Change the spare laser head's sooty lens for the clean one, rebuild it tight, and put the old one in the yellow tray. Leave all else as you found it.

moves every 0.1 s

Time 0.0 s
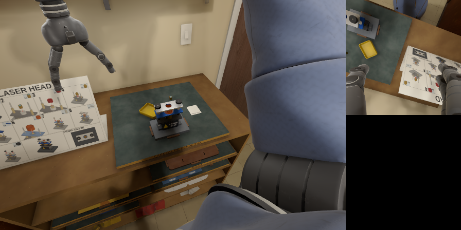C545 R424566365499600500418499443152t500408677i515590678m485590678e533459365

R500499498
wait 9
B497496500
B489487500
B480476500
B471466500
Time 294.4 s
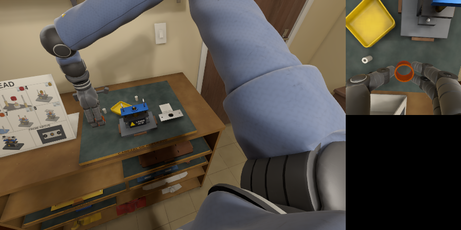C545 R415624369499600500532500405034t500471677i515527678m485527678e514492383

R513450500
R520450500e528473491
R527453500e532473491
R534458501
R539464502
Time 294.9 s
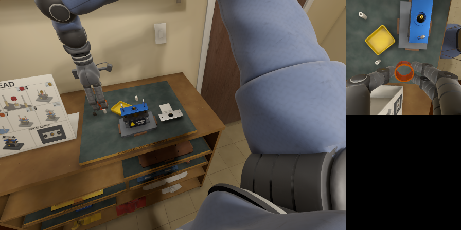C545 R427599370499600500532501405034t500471677i515527678m485527678e531478379

R545474503
R549482503500500499500e549494497
R550497503e547501500
R547511502e542510504
R532522501
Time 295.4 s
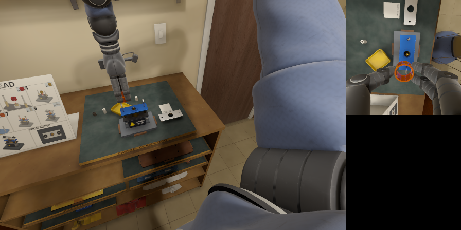C545 R452593372499600500532501405034t500471677i515527678m485527678e557477379

R518528501
R506522499
R501512499
R500506498
R500504498
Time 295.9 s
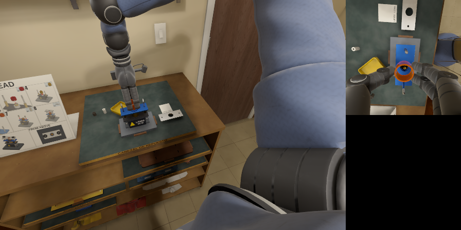C545 R457604372500600500532500405034t500471677i515527678m485527678e560483382

hold
R500500499
hold
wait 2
R500499498
R500500498
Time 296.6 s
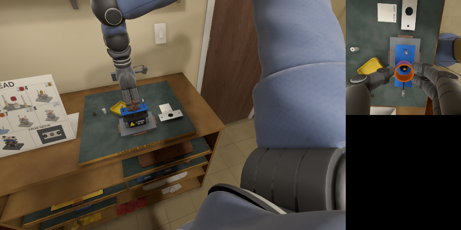C545 R457605372500600500532500405034t500471677i515527678m485527678e559483382

R500502498
R500503498
R500502498
R499502498
R499502498
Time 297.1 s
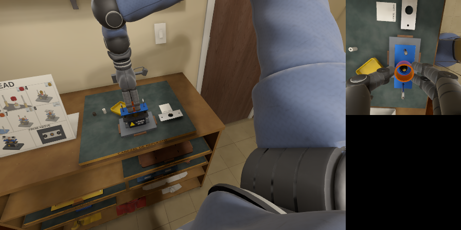C545 R457607372500600500532500405034t500471677i515527678m485527678e559484383

R500501499
R500501499
Re502501500
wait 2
R500500499t500507498i500494499m500494499
R500499498t500502500i500498500m500498500
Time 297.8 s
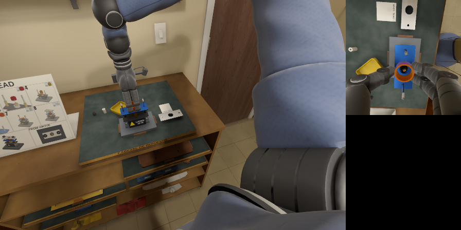C545 R457606372500600500532500405034t500471677i515527678m485528678e559483382

Rt500499500i500501500m500501500
R500498498t500498500i500502500m500502500
R500494499t500497500i500503500m500503500
R499489499t500496500i500504500m500504500
R499484498t500495500i500506500m500505500
R498481498
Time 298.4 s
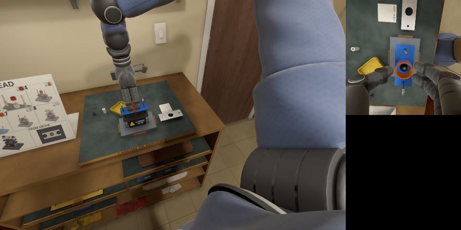C545 R457603372500600500532500405044t500466677i515532678m485532678e560482381

R488475503e495488494
R475471509499500499500e481485494
R460481515e463491497
R451498519499500498500e451500502
R448512521e445508504
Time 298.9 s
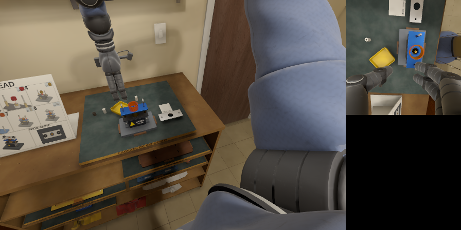C545 R442594379501600498532498405049t500464677i515535678m485535678e545477379

R449518521499500499500e446513505
R453523519e449518505
R455528518500500500500e450522504
R458534517500500500500e451526504
R462538515500500500500
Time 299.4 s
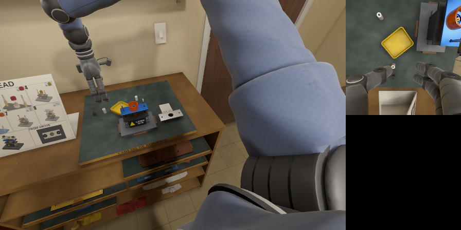C545 R417608390504600496532494406049t500464677i515535678m485535678e516485380

R471541511500500500500
R481542507
R491532503501500500500
R498519500
R500507498
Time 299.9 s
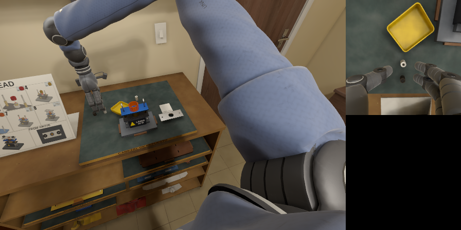C545 R408626394505600495532494406049t500464677i515535678m485535678e504498382

R501502498
hold
hold
R500501499t500505500i500495500m500495500
R501504499t500512500i500487500m500488500
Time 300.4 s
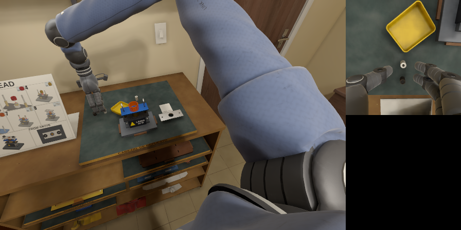C545 R408627394505600495532494406049t500464677i515535678m485535678e504498383

R501510499t500504499i500497499m500497499
R500515499t500503500i500497500m500497500e496510503
R500513498t500501500i500499500m500499500e496509502
R499508498t500506499i500495499m500495499e497508502
Rt500503500i500497500m500497500e499506502
